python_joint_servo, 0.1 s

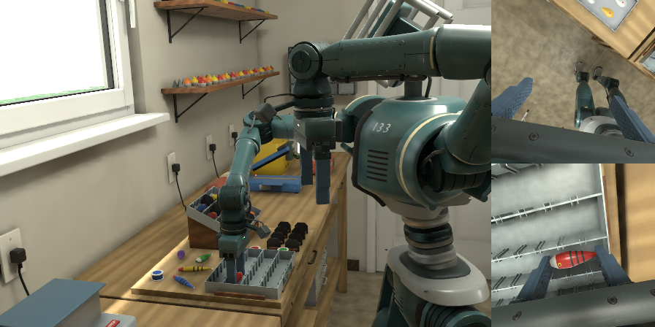R joints 92 26 -117 99 -92 64 94, 436 -102 47, 0 0 -100, 36 93 0, 61. L joints -5 127 31 122 -46 88 -137, 314 274 375, 0 0 -100, 0 -100 0, 110. Torso joints 491. Base. Camera 489 1078 603, -7 -97 -22, -100 9 -5
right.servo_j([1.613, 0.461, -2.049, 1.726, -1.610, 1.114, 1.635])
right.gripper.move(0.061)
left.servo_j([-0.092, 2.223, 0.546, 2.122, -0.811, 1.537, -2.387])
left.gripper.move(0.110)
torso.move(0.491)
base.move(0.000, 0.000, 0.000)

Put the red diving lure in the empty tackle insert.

right.servo_j([1.603, 0.458, -2.053, 1.720, -1.618, 1.107, 1.636])
right.gripper.move(0.051)
